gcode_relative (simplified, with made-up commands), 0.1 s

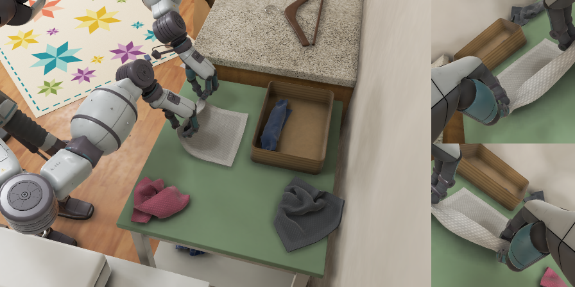R 684 5 88, 0 1 -100, 100 4 0, 0, tips 21 48 152, 30 70 154, 6 69 153. L 698 191 80, 0 0 -100, -98 17 0, 0, tips 21 -52 152, 29 -69 154, 6 -66 153. Camera 1004 -855 1079, -16 63 -76, 97 23 -1

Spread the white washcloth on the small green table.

T1 G91 G1 X-9.8 Y0.2 Z-8.2 A0.1 B0.2 C-0.2 S0.0
T2 G91 G1 X-8.6 Y-0.4 Z-7.5
